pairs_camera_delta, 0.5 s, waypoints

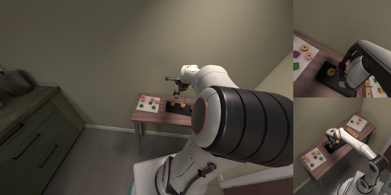R 233 -18 786, -2 76 65, 24 -63 74, 14, tips 24 43 154, 24 92 156, 9 64 89, -15 61 80, -31 59 73. Base. Camera 683, 0 -73 -68

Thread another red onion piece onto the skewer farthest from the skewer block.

position x=+0 y=+44 z=+41 grip=-14 thumb thumb_x=+0 thumb_y=+4 thumb_z=-1 index index_x=+0 index_y=-4 index_z=-1 middle middle_x=+0 middle_y=+0 middle_z=+0 ring ring_x=+0 ring_y=+0 ring_z=+0 little little_x=+1 little_y=+0 little_z=+0
